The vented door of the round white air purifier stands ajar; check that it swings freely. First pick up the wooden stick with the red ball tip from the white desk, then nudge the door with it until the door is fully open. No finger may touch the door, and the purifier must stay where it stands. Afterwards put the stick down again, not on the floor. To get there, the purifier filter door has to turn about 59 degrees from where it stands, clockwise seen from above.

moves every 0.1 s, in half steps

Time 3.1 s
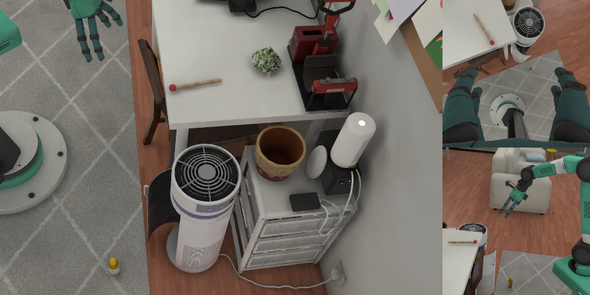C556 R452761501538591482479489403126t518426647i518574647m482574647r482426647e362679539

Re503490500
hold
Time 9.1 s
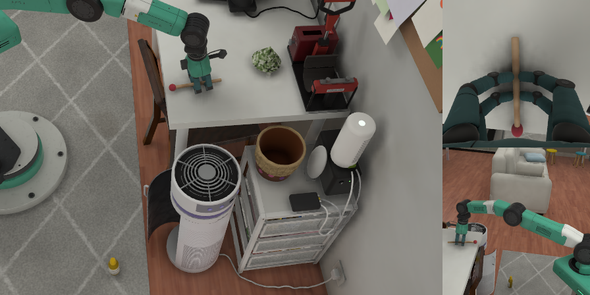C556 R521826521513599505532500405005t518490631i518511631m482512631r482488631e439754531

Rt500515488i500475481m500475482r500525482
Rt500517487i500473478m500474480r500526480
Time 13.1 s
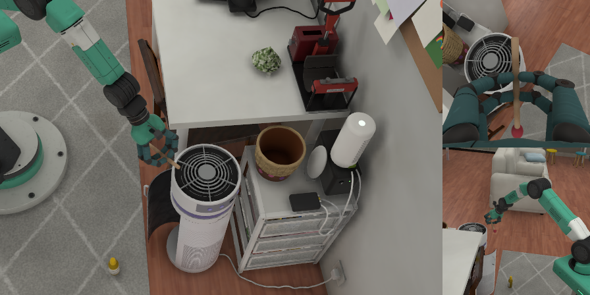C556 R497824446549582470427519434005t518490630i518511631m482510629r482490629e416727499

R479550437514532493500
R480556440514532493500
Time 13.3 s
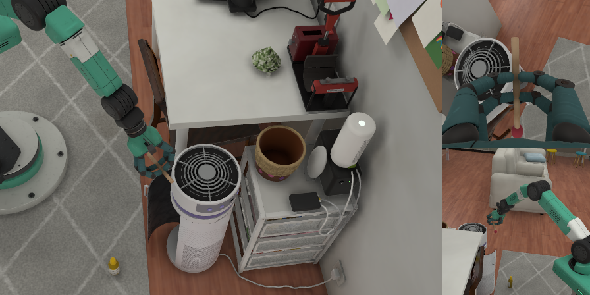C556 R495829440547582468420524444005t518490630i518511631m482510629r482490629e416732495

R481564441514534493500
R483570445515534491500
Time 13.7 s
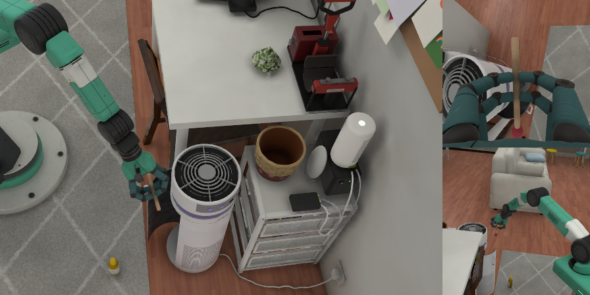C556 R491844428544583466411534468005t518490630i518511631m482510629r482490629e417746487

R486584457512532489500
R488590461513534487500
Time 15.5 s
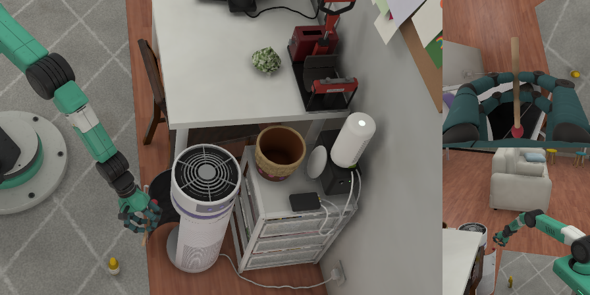C556 R488883422545581462414550505005t518490630i518511631m482510629r482490630e417781482

R499520551
R490512546
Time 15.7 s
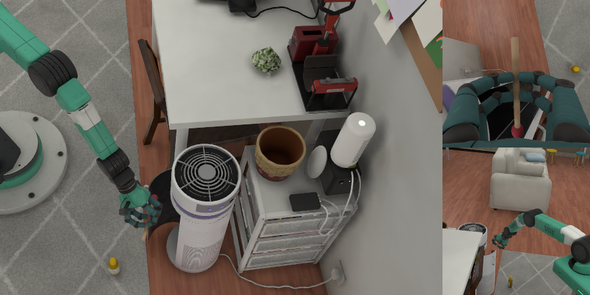C556 R488885427545581463414550505005t518490630i518511631m482510629r482490630e419780484

R481506542502498501500
R476500539
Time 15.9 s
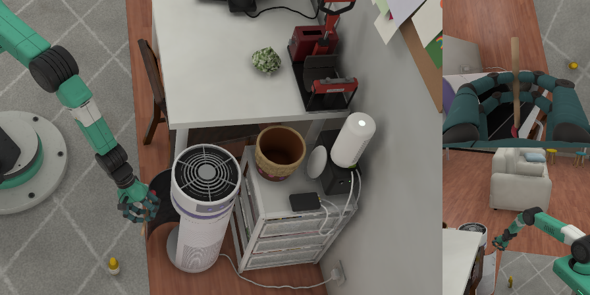C556 R485886431545582463413550504005t518490630i518511631m482510629r482490630e420777485

R473500545502496504500
R477500553
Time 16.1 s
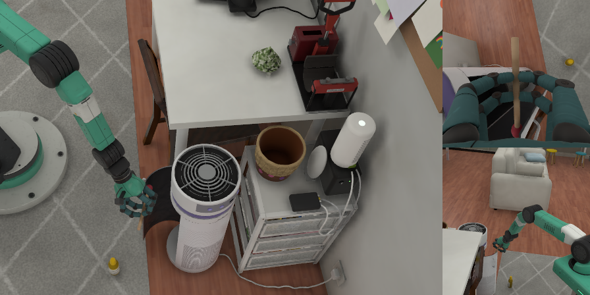C556 R483886435545582464413549504005t518490630i518511631m482510630r482490630e421773485

R480500559502494501500
R485502563502494501500
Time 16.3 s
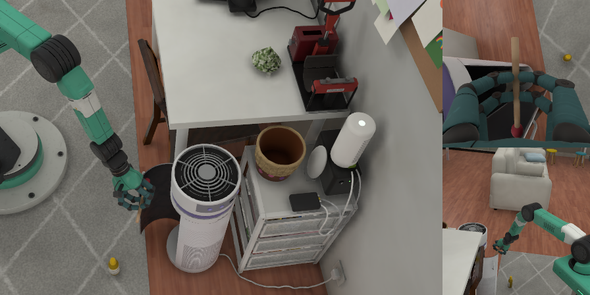C556 R481885443545582465413549502005t518490630i518511631m482510630r482490630e422769487

R492502563502494501500
R499500564502492501500
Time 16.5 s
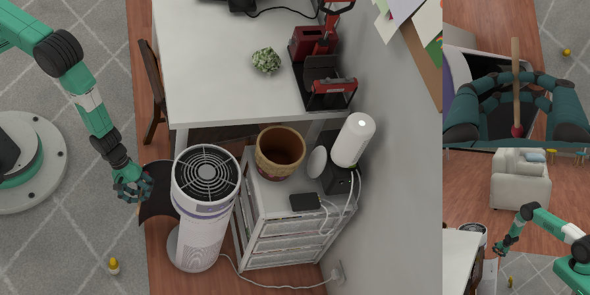C556 R480886450545583466412548500005t518490630i518511631m482510630r482490630e423767490

R505500563502492501500
R509502559503492500500
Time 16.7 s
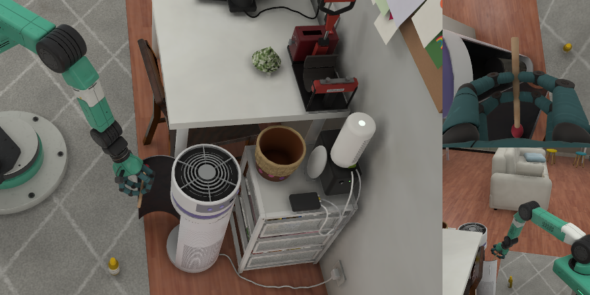C556 R481886456546583468412548498005t518490630i518511631m482510630r482490630e425765493

R512502549503494500500
R512500539500494500500
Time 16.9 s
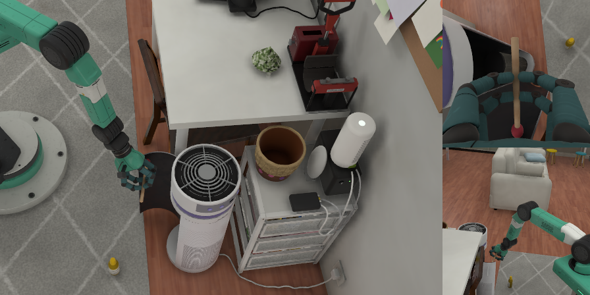C556 R482886461547583470412548496005t518490630i518511631m482510630r482490630e427764495

R512500530500494500500
R509500520
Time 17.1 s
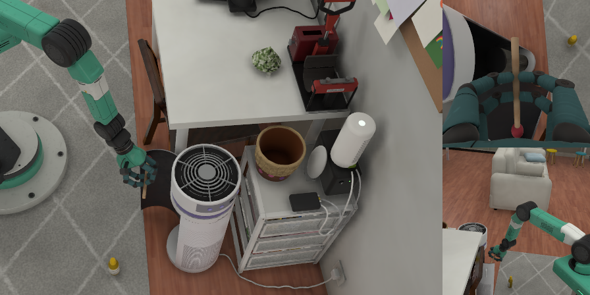C556 R483886464547583470412548495005t518490630i518511631m482510630r482490630e428764497

R507500514
R505500509500498500500
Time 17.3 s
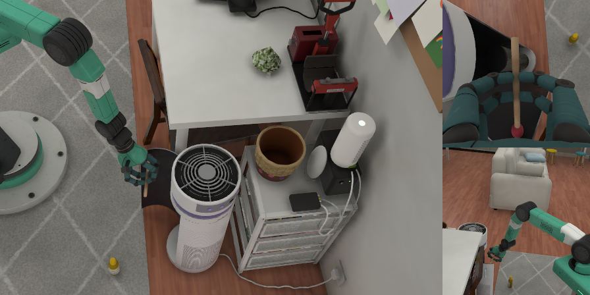C556 R484886465547583471412548494005t518490630i518511631m482510630r482490630e429764498

hold
hold
hold
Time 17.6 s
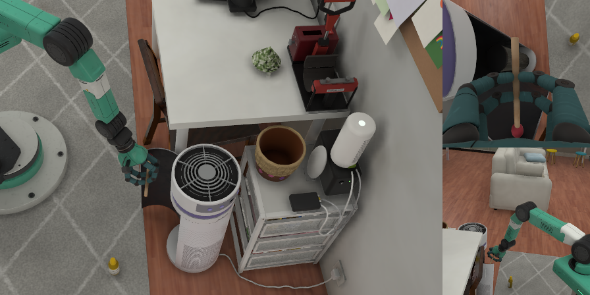C556 R484886465548583471413548494005t518490630i518511631m482510630r482490630e429764498

R497490497
R495478491
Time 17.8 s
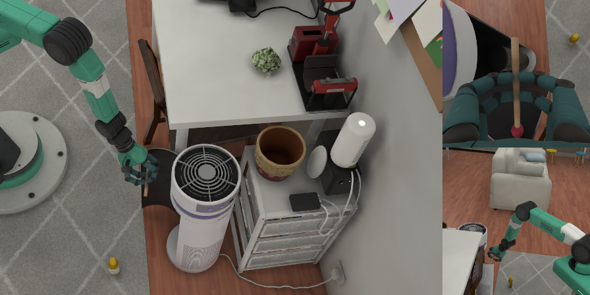C556 R484885465548583471413548494005t518490630i518511631m482510630r482490630e428763498

R493456484499500502500
R492436478497498503500
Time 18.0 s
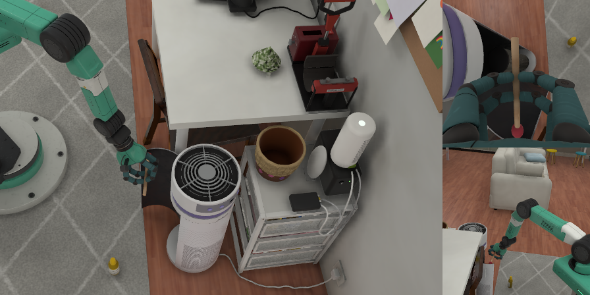C556 R483880463547583470412547493005t518490630i518511631m482510630r482490630e428760497

R494414482494488508500
R496400489493478515500
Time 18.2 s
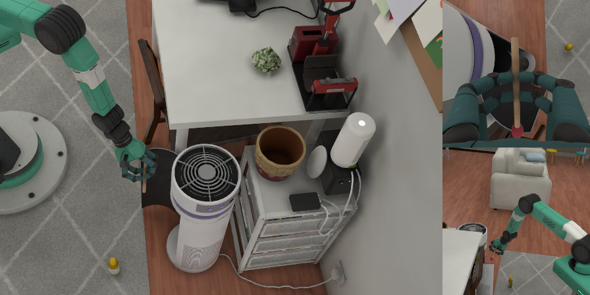C556 R482870461546584471411544487005t518490630i518511631m482510630r482490630e425752497

R501394498493472518500
R503392503492470519500
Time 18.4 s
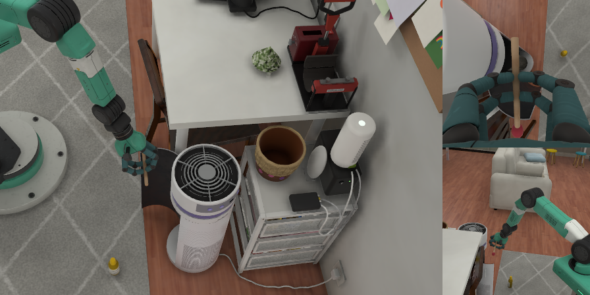C556 R482859461543586473410538477005t518490630i518511631m482510630r482490630e423742498

R503396505490468518500
R504394508492468516500
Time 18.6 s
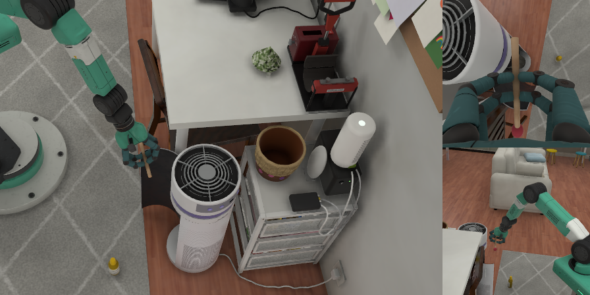C556 R483848462541588475412531465005t518490630i518511631m482510630r482490630e420733500

R505394509492466516500
R505396512493466515500
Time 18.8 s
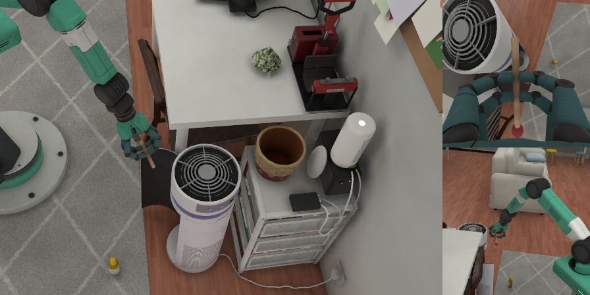C556 R483837463539589477415525453005t518490630i518511631m482510630r482490630e417725502

R509402518494466513500
R514408524493466512500
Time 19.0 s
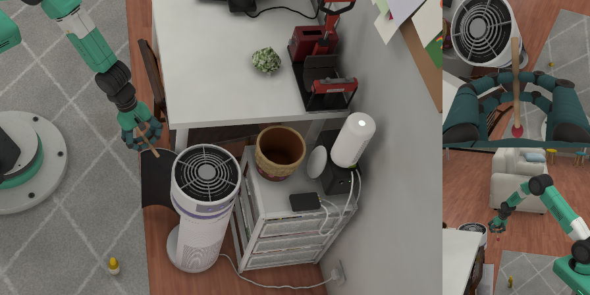C556 R484826465537591480420520443005t518490630i518511631m482510630r482490630e414719505

R520420532493466512500
R522430539494466511500
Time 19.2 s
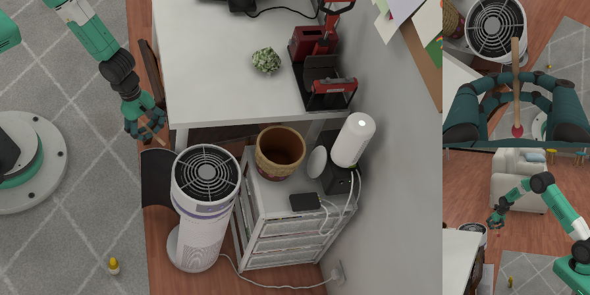C556 R486818469536592482428515433005t518490630i518511631m482510630r482490630e412715508

R527442546496464512500
R531452551497464510500
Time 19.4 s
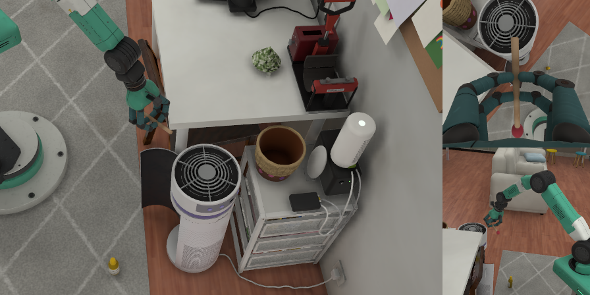C556 R489812474534593485436511424005t518490630i518511631m482510630r482490630e411712511

R533466555497464510500
R533474558498464512500
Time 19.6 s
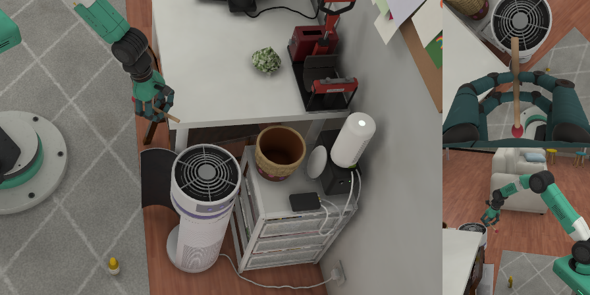C556 R492809480532594488447508416005t518490630i518511631m482510630r482490630e412712514

R534486559497466513500
R537494559498466512500
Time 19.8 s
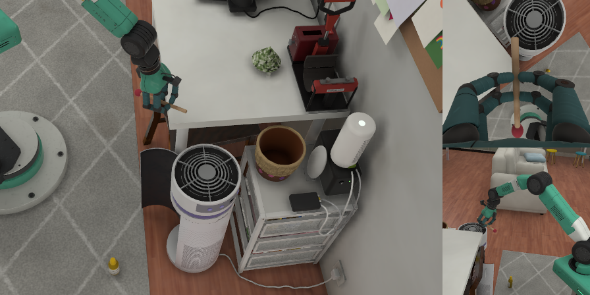C556 R496808486529595491457505410005t518490630i518511631m482510630r482490630e415713517

R537500562498464512500
R536504560498464512500
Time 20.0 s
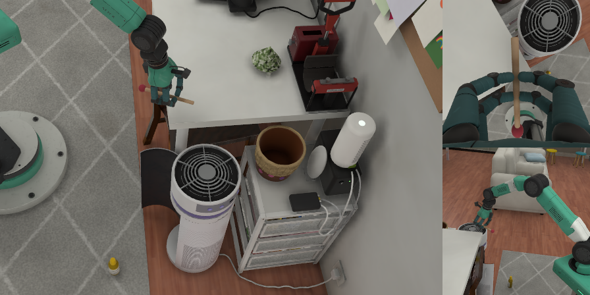C556 R500808493526596494470502405005t518490630i518511631m482510630r482490630e418715519

R536508560498464512500
R537510559500466510500
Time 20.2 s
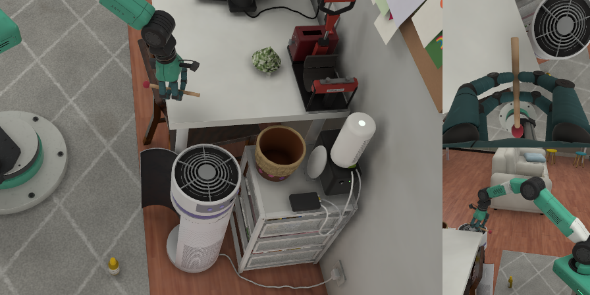C556 R503809499522597497482501402005t518490630i518511631m482510630r482490630e421719522

R536510560500466510500
R536510560498464509500
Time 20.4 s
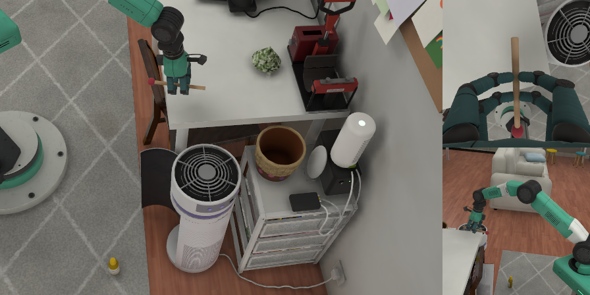C556 R507810506519598499495500400005t518490630i518511631m482510630r482490630e425723524

R537510562498462509500
R537512562499464507500
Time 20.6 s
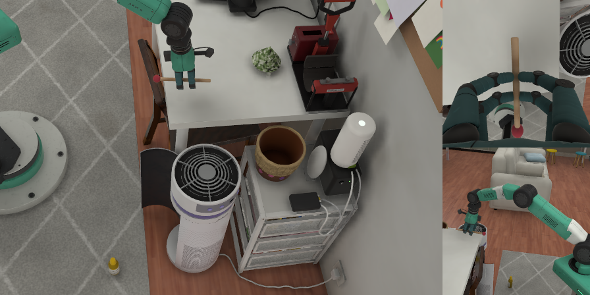C556 R510811511517599500505499400005t518490630i518511631m482510630r482490630e428728527

R539520563499466504500
R543530561497468503500
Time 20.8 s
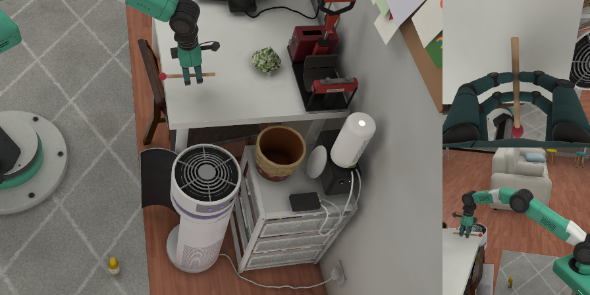C556 R515813519514599502521499402005t518490630i518511631m482510630r482490630e432734530

R541542551499474502500
R533550535500484500500
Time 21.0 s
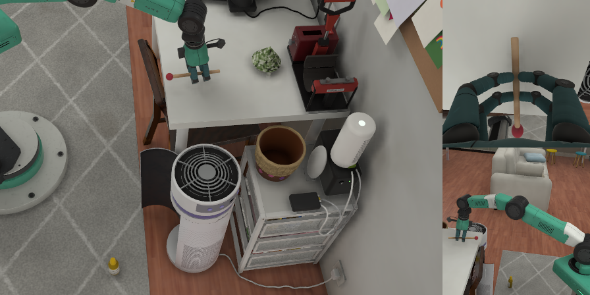C556 R519818524513599503529499404005t518490630i518511631m482510630r482490630e436743533

R524544517500492497500
R516538508
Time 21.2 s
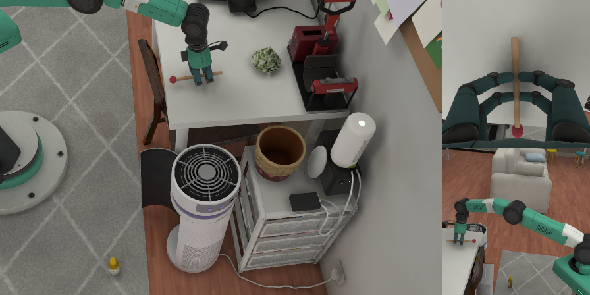C556 R521823526514599503531498405005t518490630i518511631m482510630r482490630e438749534

R509526502
R506516499
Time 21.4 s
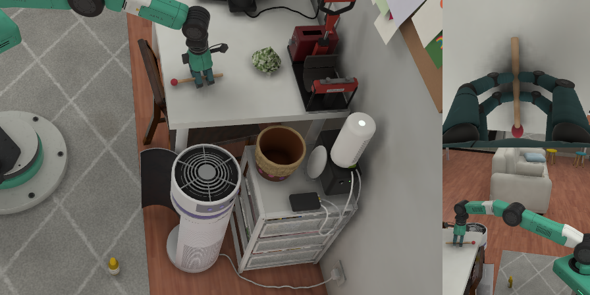C556 R522825526514599503531498405005t518490630i518511631m482510630r482490630e439752534

hold
R501502498
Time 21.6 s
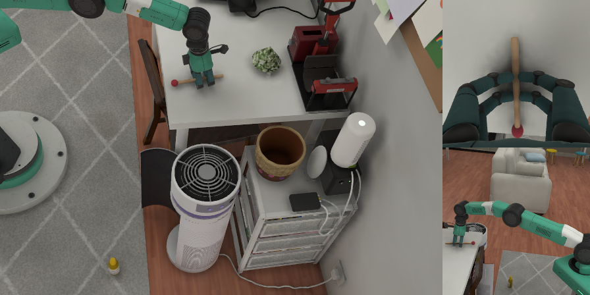C556 R522826526515599503531498405005t518490630i518511631m482510630r482490630e439754534

hold
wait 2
Rt500509493i500484489m500487493r500513493
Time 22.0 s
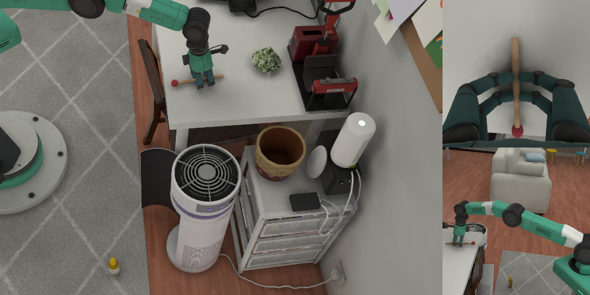C556 R522826526515599503531498405005t518490630i518511631m482510630r482490630e439754534

R500498500t500501500i500499500m500499500r500501500
Rt500498500i500502500m500501500r500499500
